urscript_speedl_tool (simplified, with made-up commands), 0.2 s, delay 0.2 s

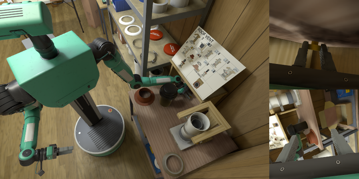R -400 891 155, 87 44 24, -43 90 -8, 68. L 484 1072 632, 65 55 -52, 62 1 78, 24. Base. Camera 1813, -1 83 55, 100 1 0

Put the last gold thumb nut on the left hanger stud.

right: speedl(in_tool([0.000, 0.000, 0.000, 0.00, 0.00, 0.00]), a=5)
right: rq_move(97)
left: speedl(in_tool([-0.033, -0.002, -0.022, 0.00, 0.00, 0.00]), a=5)
left: rq_move(254)
set_base([0.000, 0.000, 0.00])
